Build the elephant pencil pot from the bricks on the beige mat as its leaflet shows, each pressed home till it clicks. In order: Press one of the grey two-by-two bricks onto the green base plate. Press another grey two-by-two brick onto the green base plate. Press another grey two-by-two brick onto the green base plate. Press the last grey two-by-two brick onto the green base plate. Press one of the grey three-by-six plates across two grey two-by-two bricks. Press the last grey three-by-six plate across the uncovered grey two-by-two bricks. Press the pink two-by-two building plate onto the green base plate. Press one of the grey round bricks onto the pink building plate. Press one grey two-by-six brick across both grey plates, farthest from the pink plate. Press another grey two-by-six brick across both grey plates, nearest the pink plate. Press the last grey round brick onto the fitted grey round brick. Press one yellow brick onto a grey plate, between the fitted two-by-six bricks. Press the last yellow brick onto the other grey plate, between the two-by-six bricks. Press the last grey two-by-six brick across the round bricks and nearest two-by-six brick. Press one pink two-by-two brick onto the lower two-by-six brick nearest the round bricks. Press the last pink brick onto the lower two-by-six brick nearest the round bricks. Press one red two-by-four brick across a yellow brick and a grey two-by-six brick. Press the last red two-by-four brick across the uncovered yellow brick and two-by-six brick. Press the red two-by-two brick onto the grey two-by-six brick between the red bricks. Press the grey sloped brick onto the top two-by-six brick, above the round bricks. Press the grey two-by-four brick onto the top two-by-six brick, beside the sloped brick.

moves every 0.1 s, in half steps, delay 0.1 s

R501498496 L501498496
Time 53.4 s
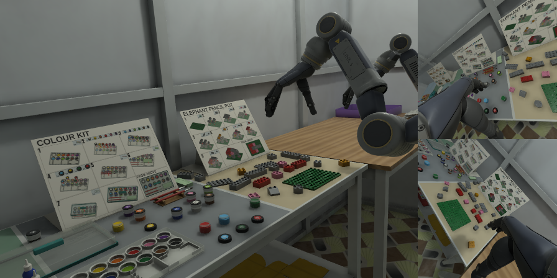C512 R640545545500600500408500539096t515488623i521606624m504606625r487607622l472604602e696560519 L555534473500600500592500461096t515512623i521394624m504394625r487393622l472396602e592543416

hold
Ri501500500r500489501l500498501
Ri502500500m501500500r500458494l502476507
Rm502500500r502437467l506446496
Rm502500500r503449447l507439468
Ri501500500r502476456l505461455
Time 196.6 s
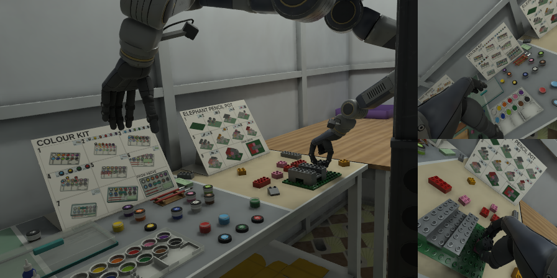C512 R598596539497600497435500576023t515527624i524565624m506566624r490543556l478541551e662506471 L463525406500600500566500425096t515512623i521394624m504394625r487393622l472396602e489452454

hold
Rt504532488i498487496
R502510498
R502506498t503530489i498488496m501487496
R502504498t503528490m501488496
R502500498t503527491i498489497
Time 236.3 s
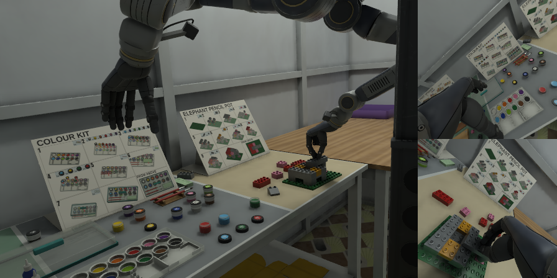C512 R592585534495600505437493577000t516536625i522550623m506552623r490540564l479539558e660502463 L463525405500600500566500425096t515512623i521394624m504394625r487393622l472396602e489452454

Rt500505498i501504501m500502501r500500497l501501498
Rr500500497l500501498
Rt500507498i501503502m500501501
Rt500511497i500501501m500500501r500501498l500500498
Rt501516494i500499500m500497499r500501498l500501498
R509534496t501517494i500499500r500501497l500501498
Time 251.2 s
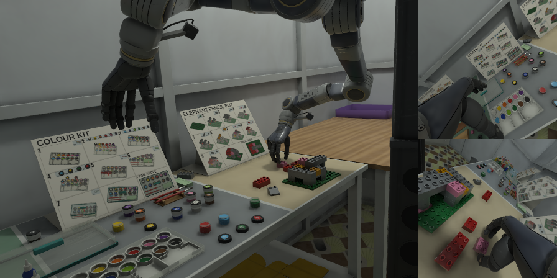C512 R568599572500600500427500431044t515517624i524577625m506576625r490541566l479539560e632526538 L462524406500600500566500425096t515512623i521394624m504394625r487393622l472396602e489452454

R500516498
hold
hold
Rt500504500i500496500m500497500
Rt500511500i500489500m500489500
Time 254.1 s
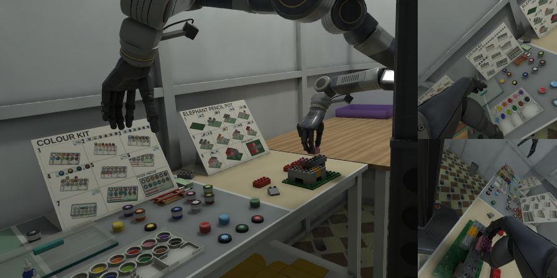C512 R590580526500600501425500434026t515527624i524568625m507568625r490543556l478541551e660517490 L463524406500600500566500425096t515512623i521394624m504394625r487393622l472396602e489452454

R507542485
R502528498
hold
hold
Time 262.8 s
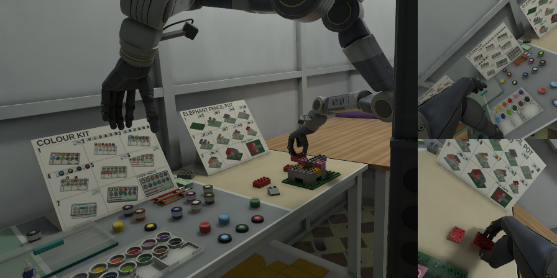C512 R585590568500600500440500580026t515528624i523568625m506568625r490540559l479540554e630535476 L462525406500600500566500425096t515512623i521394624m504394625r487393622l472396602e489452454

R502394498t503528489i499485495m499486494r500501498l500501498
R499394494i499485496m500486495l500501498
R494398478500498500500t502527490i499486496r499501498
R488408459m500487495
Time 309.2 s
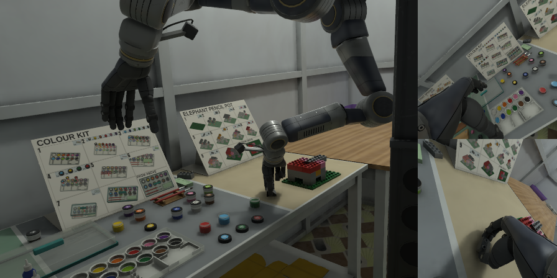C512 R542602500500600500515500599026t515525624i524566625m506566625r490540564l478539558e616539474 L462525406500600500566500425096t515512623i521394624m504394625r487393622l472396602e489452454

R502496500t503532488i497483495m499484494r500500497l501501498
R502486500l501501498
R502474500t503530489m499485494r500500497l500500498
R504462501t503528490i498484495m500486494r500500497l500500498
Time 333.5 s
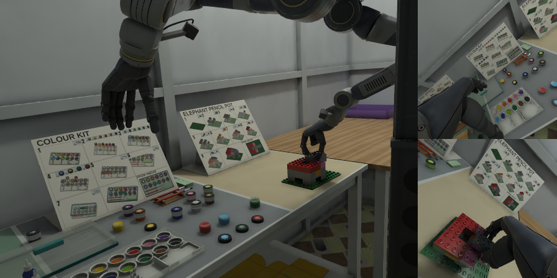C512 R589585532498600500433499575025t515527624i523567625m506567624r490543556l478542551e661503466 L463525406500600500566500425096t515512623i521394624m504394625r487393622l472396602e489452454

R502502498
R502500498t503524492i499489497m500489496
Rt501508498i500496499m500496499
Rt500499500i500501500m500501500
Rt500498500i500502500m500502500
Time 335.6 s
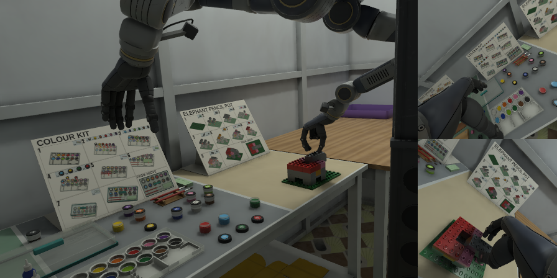C512 R589579532498600503433496574028t515525624i524568625m506569625r490540566l479539560e662499463 L462525406500600500566500425096t515512623i521394624m504394625r487393622l472396602e489452454

Rt500504500i500496500m500496500
Rt500504500i500496500m500496500
Rt500504500i500496500m500496500
Rt500504500i500495500m500496500
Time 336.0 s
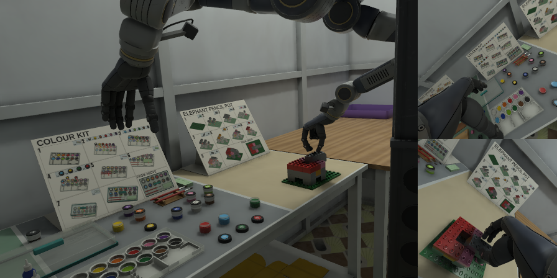C512 R589579532498600503433496574019t515530624i524563625m506564625r490540566l479539560e662499463 L462525406500600500566500425096t515512623i521394624m504394625r487393622l472396602e489452454

Rt500504500i500495500m500496500
Rt500504500i500495500m500496500
Rt500504500i500496500m500496500
Rt499504500m500497500
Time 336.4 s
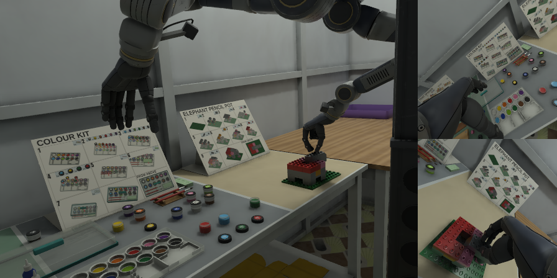C512 R589579532498600503433496574009t516534624i524557625m506559625r490540566l479539560e662499463 L462525406500600500566500425096t515512623i521394624m504394625r487393622l472396602e489452454

Rt500506498i499497499m500497499r500501499l500500499
Rt500502500i500499500m500499500r500501500
R502502500t500504498i500497499m500498499r500500499
R502510500t501509497i499495498m500496498r500500497l500500498
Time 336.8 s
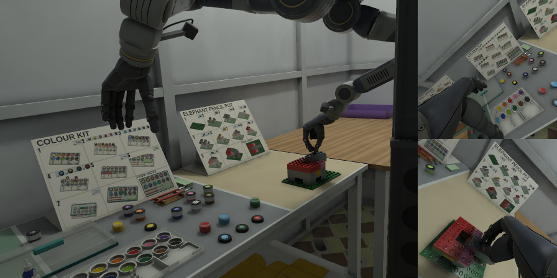C512 R589579532498600503433496574001t515539624i523555625m506556625r490540566l479539559e662499463 L462525406500600500566500425096t515512623i521394624m504394625r487393622l472396602e489452454

R502520498t500499500i500500499m501500500r500499500l500500501
R502524498t500502500i500499500m500499500r500500499l500500499
R505526497t500498501i501502501m500501501r500501498l501501498
R505532497t501503500i500500501m500499500r500500497
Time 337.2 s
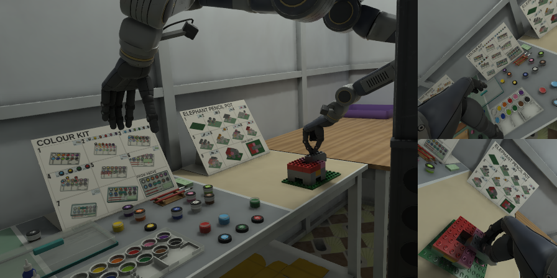C512 R588581532497600504433495574000t515542622i523551623m506553623r490540565l478539558e661500463 L462525406500600500566500425096t515512623i521394624m504394625r487393622l472396602e489452454

R507536495t501507498i500500501m500499500r500500497l501501497
R509538494t502507498r500500497
Rt502506498i501504502m500501501l500500498
Rt502505499m500502502r500500497l500500498
Rt502503499i501506503m500503502r500501498l500500498
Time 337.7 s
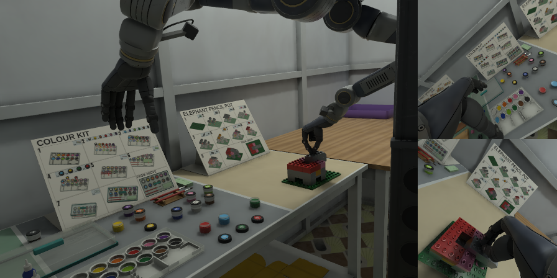C512 R588581533495600505433493574000t514541623i522547622m506550622r490540560l479540554e661501464 L462525406500600500566500425096t515512623i521394624m504394625r487393622l472396602e489452454

Rt502502499l500501498
Rm500504502r499502499l500501500
R514534493t502502500r499501500
R514526493t502505499i501505503m500502502
R514514493t502506499l500500499
R511506494t502503499i501505502m500502501r500500501l501499501
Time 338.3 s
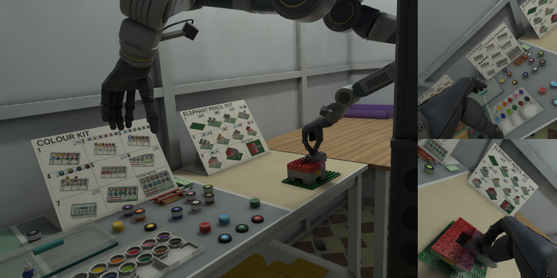C512 R588581533496600504433494574000t514541623i522549622m506552623r490542558l478541553e661501464 L462525406500600500566500425096t515512623i521394624m504394625r487393622l472396602e489453454

R509500496t501496501i501508502m501506502r500499505l500500503
R507494497t501491502i501510502m501508502r500499504l501498505
R504486499t501490502l500499503
R502466500t500485501i501513501m500512501r500500502l500500502
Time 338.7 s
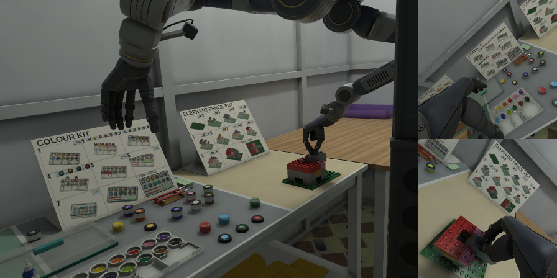C512 R589580532498600503433496574003t515539624i523556625m506557625r490541562l478540556e662500463 L462525406500600500566500425096t515512623i521394624m504394625r487393622l472396602e489452454

R504448501t500481500i500518500m500518500r500500502l500500502
R516436511t500476500i500522500m500524500e495476476
R529432526498500500500t500478500i500521500m500521500r500500502e478492459
R545444542498500498500e486504481
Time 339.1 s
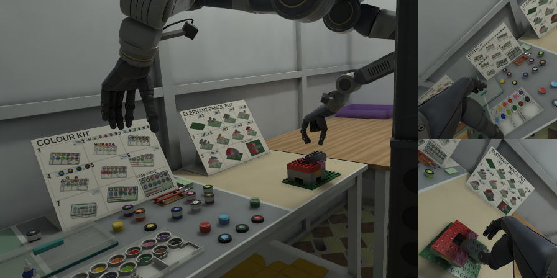C512 R591570533498600503433496575043t515518625i524576626m507576626r490541564l478539559e662495461 L462524406500600500566500425096t515512623i521394624m504394625r487393622l472396602e489452454

R555462550496498497500r500499501e502508509
R557476552e504516519
R553484552498500500500e499526516
R543490539e490532510
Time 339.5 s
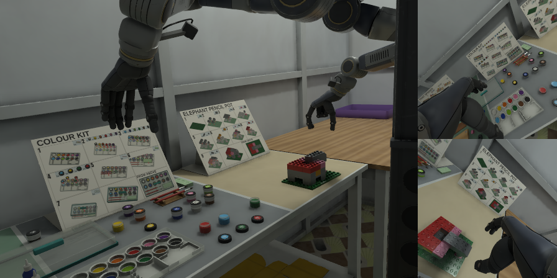C512 R601560543499600501433499574070t515504625i524589626m506589626r490540566l478539559e661496460 L462525406500600500566500425096t515512623i521394624m504394625r487393622l472396602e489452454

R531494527e486530507
R516498513e491520504
hold
R502500498
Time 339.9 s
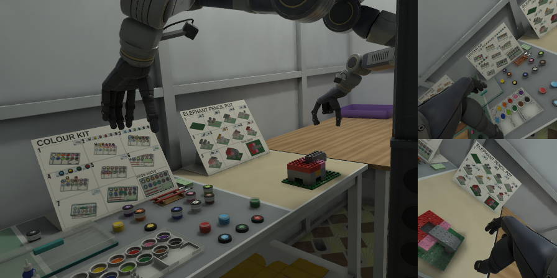C512 R608559550499600500433499574071t515504625i524589626m506589626r490540566l478539559e659502462 L462524406500600500566500425096t515512623i521394624m504394625r487393622l472396602e489452454

hold
hold
hold
hold
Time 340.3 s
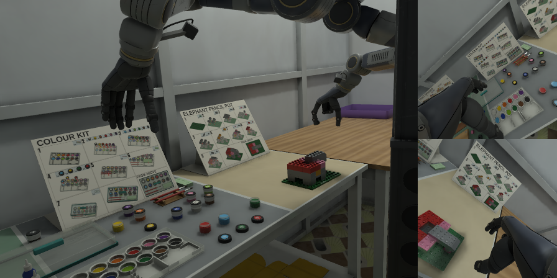C512 R608559550500600500433499574071t515504625i524589626m506589626r490540566l478539559e659502462 L462524406500600500566500425096t515512623i521394624m504394625r487393622l472396602e489452454

hold
hold
hold
hold
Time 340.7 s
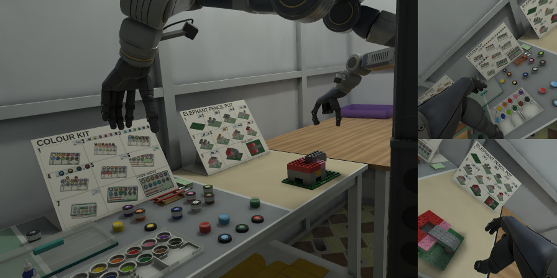C512 R608559550500600500433499574071t515504625i524589626m506589626r490540566l478539559e659502462 L462524406500600500566500425096t515512623i521394624m504394625r487393622l472396602e489452454

done
